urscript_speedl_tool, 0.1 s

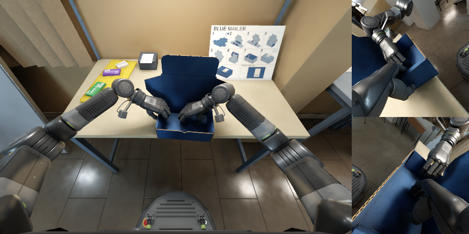R 73 538 365, 0 100 0, -100 0 9, 54, tips 15 13 124, 21 83 125, 4 80 125, -13 81 122, -27 84 109. L -78 517 378, 9 99 9, -99 8 9, 12, tips 16 -42 122, 20 -68 124, 4 -69 124, -12 -68 121, -27 -72 109. Base. Head 0 49. Camera 1335, 0 80 60, 100 0 0

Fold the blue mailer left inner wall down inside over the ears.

speedl(in_tool([0.000, 0.000, 0.000, 0.00, 0.00, 0.00]), a=5) # right
rq_move(111) # right
set_thumb([0.000, 0.000, 0.000]) # right
set_index([0.000, 0.000, 0.000]) # right
set_middle([0.000, 0.000, 0.000]) # right
set_ring([0.000, 0.000, 0.000]) # right
set_little([0.000, 0.000, 0.000]) # right
speedl(in_tool([0.008, 0.002, -0.003, 0.37, 0.00, -0.03]), a=5) # left
rq_move(255) # left
set_thumb([0.000, 0.000, 0.000]) # left
set_index([0.000, 0.000, 0.000]) # left
set_middle([0.000, 0.000, 0.000]) # left
set_ring([0.000, 0.000, 0.000]) # left
set_little([0.000, 0.000, 0.000]) # left
set_base([0.000, 0.000, 0.00])
set_head([0.00, 0.00])
